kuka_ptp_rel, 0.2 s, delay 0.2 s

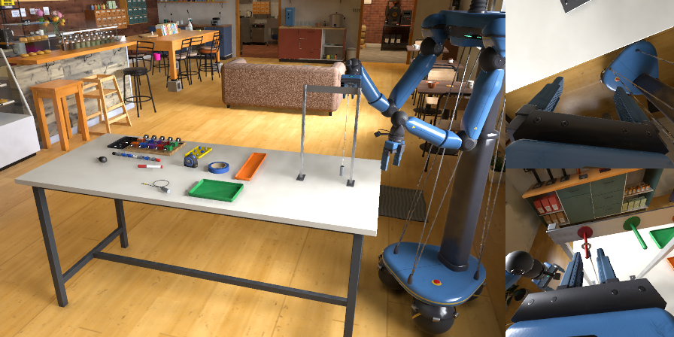R joints 3 26 116 53 -98 147, 592 -64 1281, 43 77 -47, 87 -49 -1, 28. L joints -15 2 112 0 -111 134, 439 117 981, 6 -2 -100, -88 -47 -5, 94. Torso joints 803. Base. Camera 1472 1767 1731, -20 -90 -38, -97 22 0

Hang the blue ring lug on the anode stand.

R: PTP_REL {A1 0.02, A2 0.12, A3 -0.09, A4 0.02, A5 -0.06, A6 0.02}
R: GRIP(0.1)
